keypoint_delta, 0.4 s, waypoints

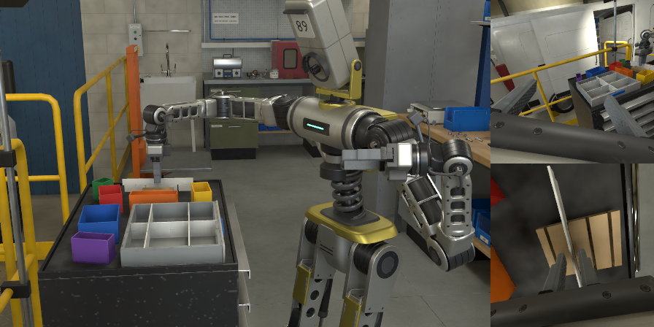R -286 531 1742, 0 100 0, -5 0 100, 20. L 213 300 1108, -98 7 20, 21 41 89, 110. Base. Camera 586, 0 27 96, 100 0 0

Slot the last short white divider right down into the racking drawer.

R499513500502500500502500500 L500500500 B500500500
